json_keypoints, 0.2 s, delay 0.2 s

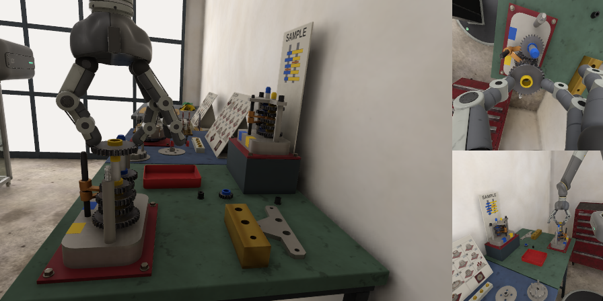R 355 -245 206, 1 0 -100, 100 3 1, 46, tips 0 -34 176, 30 94 176, 0 35 178, -30 98 175. Base. Camera 356 -711 300, 37 89 -25, 93 -37 8
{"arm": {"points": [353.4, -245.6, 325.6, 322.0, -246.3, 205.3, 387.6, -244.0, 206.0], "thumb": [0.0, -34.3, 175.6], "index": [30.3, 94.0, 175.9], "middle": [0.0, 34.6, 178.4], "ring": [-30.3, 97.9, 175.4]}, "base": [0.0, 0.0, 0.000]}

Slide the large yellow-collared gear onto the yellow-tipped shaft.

{"arm": {"points": [353.4, -245.8, 299.5, 329.5, -246.3, 179.2, 380.4, -244.5, 179.9], "thumb": [0.0, -20.5, 171.7], "index": [30.3, 94.1, 175.9], "middle": [0.0, 10.3, 171.1], "ring": [-30.3, 97.7, 175.6]}}
